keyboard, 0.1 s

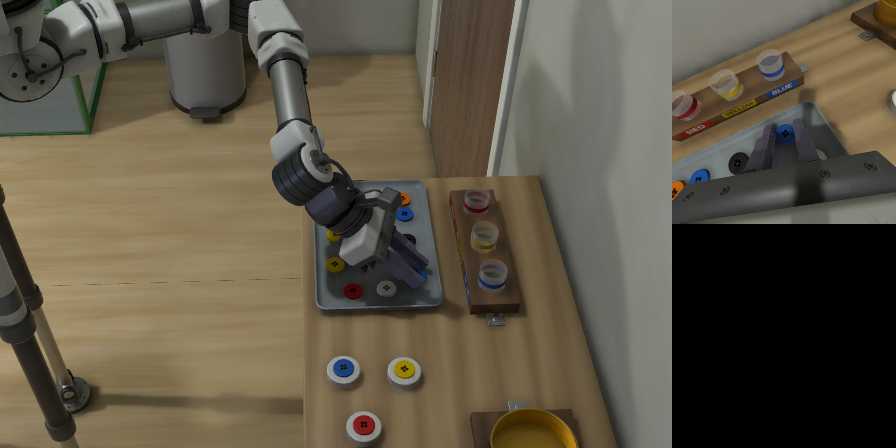R 115 952 835, 71 68 -16, -21 0 -98, 27. Base. Camera 975, 0 72 70, 100 0 0

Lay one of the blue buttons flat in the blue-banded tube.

> d8 r13 s2 e1 x5
